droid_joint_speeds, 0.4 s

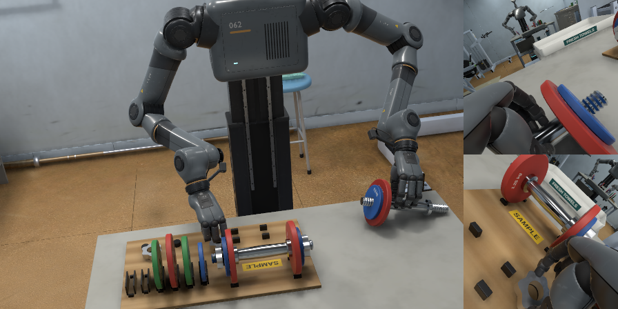R joints -8 32 -28 112 11 -54 21, 474 -198 874, 0 0 -100, 96 26 0, 23, tips 14 18 123, 26 72 124, 6 44 72, -13 41 64. L joints -21 63 -27 114 0 -19 72, 445 301 900, 17 -26 -95, -99 -3 -17, 23, tips 17 -27 123, 25 -66 125, 6 -68 124, -14 -66 121. Torso joints 800. Base. Camera 1742 -213 1775, -89 5 -46, 11 99 -9

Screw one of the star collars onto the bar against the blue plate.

[-0.06, -0.03, 0.10, 0.26, 0.10, -0.16, 0.12, 0.91, 0.002, 0.007, -0.003, -0.003, -0.010, -0.004, 0.000, 0.000, -0.007, 0.000, 0.000, -0.007, 0.02, -0.01, -0.03, -0.02, 0.01, 0.00, -0.01, 0.92, -0.001, 0.007, 0.002, 0.000, 0.000, 0.000, 0.000, 0.004, -0.002, 0.000, 0.000, 0.000, 0.000, 0.000, 0.000, 0.000]
